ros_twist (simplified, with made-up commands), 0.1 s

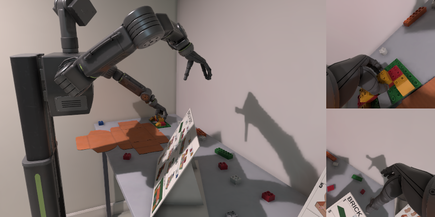R 558 -110 408, 0 0 -100, 100 0 0, 81, tips 13 -10 103, 18 89 104, 3 90 105, -11 90 102, -24 88 86. L 549 465 42, 0 -2 -100, -100 -10 0, 30, tips 11 -16 104, 20 -58 105, 5 -59 105, -9 -36 47, -18 -35 42. Base. Camera 150 -1095 570, 25 93 -27, 97 -26 0

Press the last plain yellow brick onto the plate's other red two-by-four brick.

right_twist: {linear: {x: 0.000, y: 0.000, z: 0.000}, angular: {x: 0.00, y: 0.00, z: 0.00}}
right_gripper: {position: 0.081}
right_thumb: {thumb_x: 0.000, thumb_y: 0.000, thumb_z: 0.000}
right_index: {index_x: 0.000, index_y: 0.000, index_z: 0.000}
right_middle: {middle_x: 0.000, middle_y: 0.000, middle_z: 0.000}
right_ring: {ring_x: 0.000, ring_y: 0.000, ring_z: 0.000}
right_little: {little_x: 0.000, little_y: 0.000, little_z: 0.000}
left_twist: {linear: {x: 0.001, y: 0.006, z: 0.025}, angular: {x: 0.00, y: 0.00, z: 0.00}}
left_gripper: {position: 0.033}
left_thumb: {thumb_x: 0.000, thumb_y: 0.016, thumb_z: 0.009}
left_index: {index_x: 0.000, index_y: -0.022, index_z: 0.001}
left_middle: {middle_x: -0.001, middle_y: -0.022, middle_z: -0.001}
left_ring: {ring_x: 0.000, ring_y: 0.000, ring_z: 0.000}
left_little: {little_x: 0.000, little_y: 0.000, little_z: 0.000}
cmd_vel: {linear: {x: 0.000, y: 0.000}, angular: {z: 0.00}}
